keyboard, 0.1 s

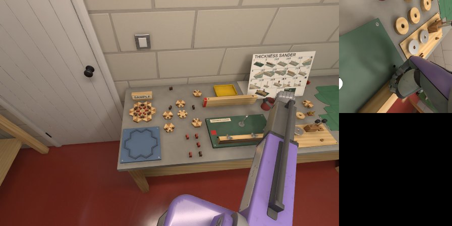R 549 783 448, -50 75 -43, 82 57 2, 0, tips 16 35 121, 17 62 122, 7 32 73, -8 27 66, -17 31 58. Base. Camera 831, 0 80 60, 100 0 0

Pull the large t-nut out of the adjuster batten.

> i1 l5 thumb 0 -2 0
